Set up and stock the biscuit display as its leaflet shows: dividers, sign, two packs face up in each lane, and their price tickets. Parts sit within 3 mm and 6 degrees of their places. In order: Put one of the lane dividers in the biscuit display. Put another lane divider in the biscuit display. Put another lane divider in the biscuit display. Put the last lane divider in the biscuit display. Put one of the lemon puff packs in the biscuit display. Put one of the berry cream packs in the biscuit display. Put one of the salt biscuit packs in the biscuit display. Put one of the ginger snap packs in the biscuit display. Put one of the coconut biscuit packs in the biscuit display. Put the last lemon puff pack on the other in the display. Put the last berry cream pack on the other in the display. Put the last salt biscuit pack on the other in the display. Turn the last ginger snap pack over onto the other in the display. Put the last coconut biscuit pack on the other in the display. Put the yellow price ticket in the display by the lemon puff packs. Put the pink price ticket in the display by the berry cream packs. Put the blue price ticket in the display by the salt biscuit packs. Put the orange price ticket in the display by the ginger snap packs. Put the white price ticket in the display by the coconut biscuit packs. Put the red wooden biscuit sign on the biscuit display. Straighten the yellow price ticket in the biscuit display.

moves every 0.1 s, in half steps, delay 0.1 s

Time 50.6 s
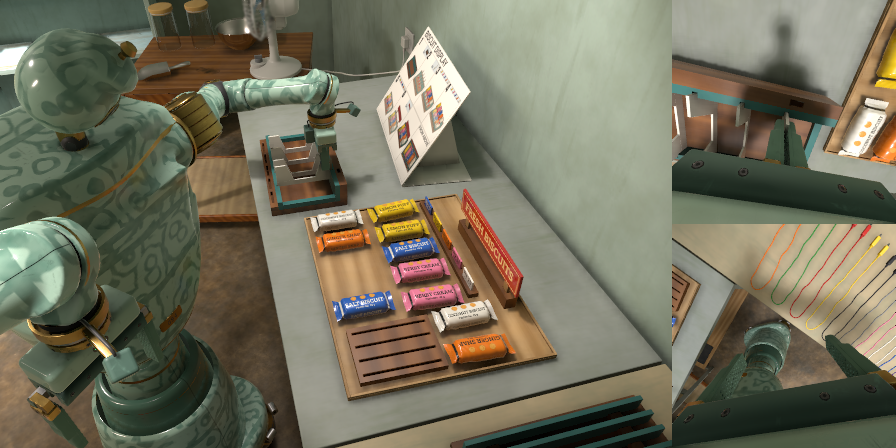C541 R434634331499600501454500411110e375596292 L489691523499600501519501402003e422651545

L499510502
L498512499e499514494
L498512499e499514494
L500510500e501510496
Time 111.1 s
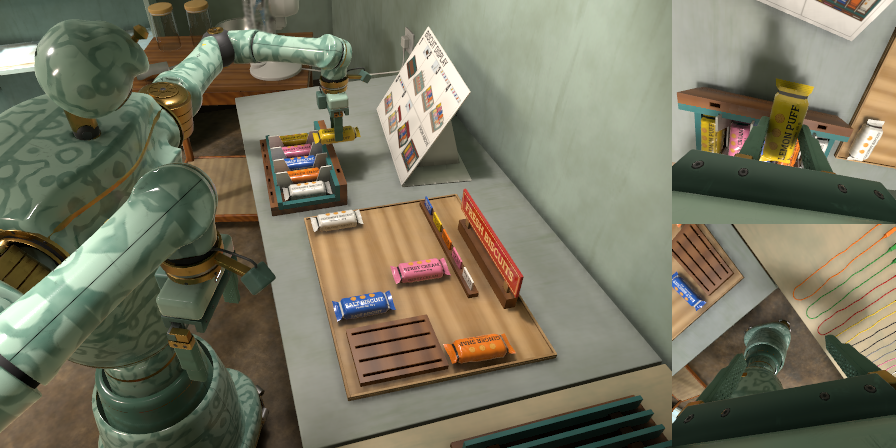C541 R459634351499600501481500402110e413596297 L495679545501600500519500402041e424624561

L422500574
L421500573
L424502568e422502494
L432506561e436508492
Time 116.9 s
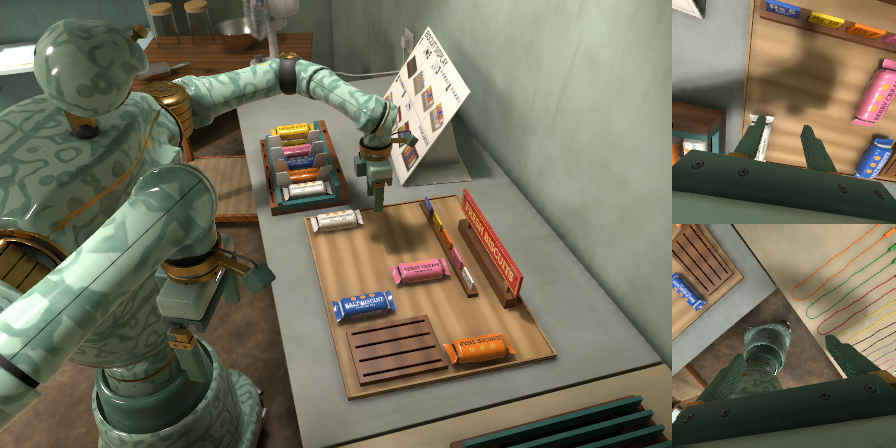C541 R459634351499600500481500402110e413595297 L520686478500600501517501402049e470631535

L553506410
L554504408
L554506411
L552512417
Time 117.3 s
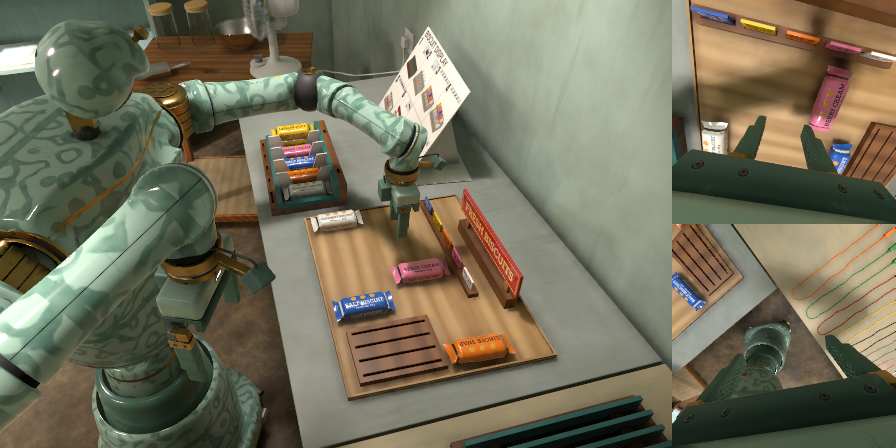C541 R459634351499600500481500402110e413596297 L531687458499600500517500401049e483632515

L545518426
L532524447
L521526468
L508516489
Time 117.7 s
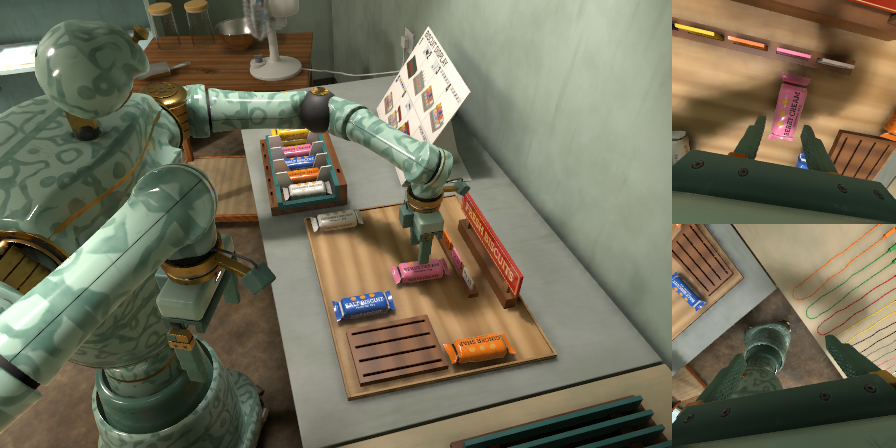C541 R459634351499600501481500402110e413596297 L540692444499600500517500401049e488634496

L503504500
hold
hold
hold
hold
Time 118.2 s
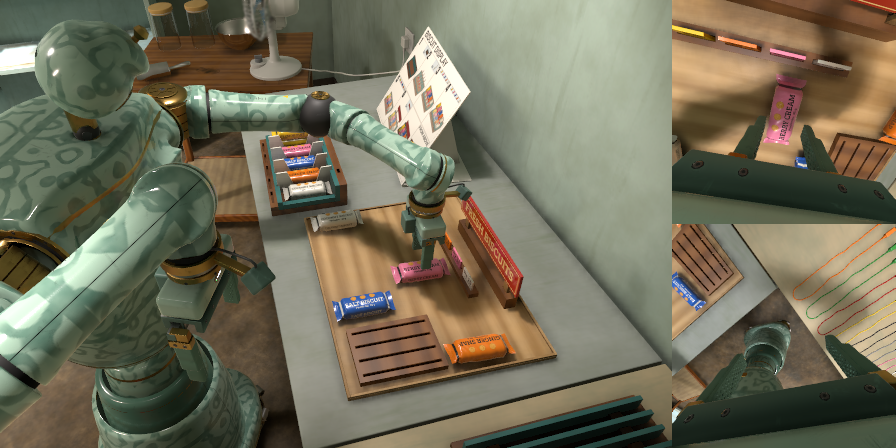C541 R459634351499600501481500402110e413596297 L541693443500600500517500401049e489635493

hold
L500498503
hold
L500498500
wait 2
L500516500502500501507
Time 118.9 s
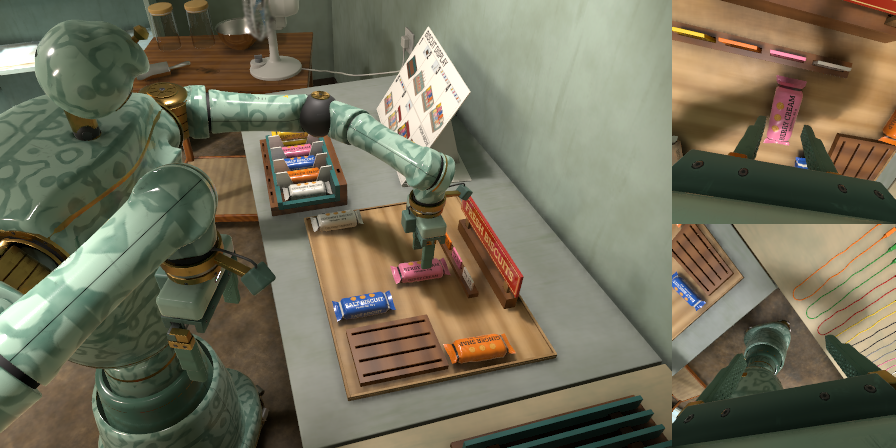C541 R459634351499600501481500402110e413596297 L541693443500600500517500401049e489635494

L502532501
L502540501
L500536503501500498500
L499528502
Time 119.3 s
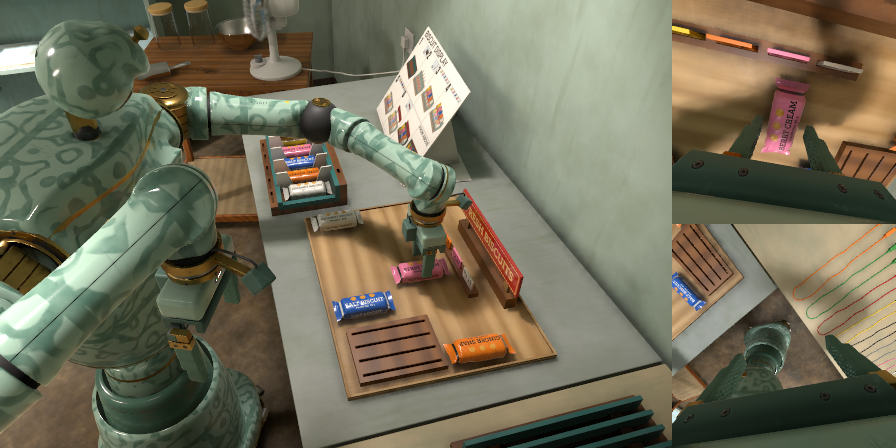C541 R459634351499600501481500402110e413596297 L541700443500600501517501401056e488638492

L498518499
L498508499
hold
hold
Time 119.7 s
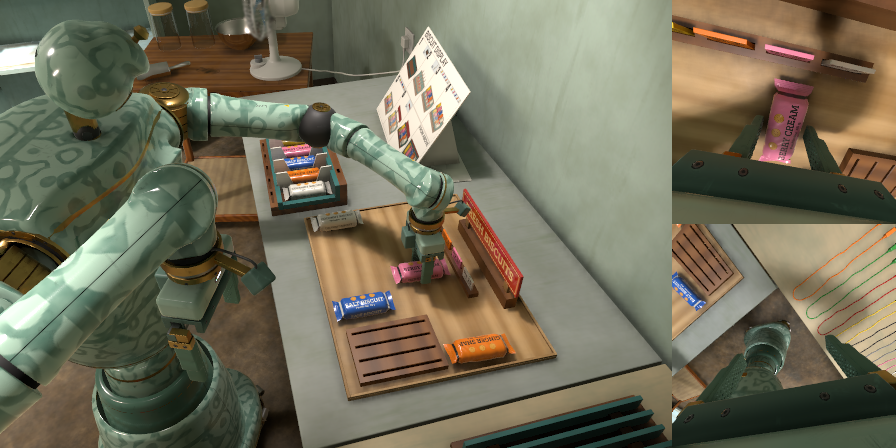C541 R459634351499600501481500402110e413596297 L541703443500600501517501401056e488641491

L500500500500500500483
hold
hold
hold
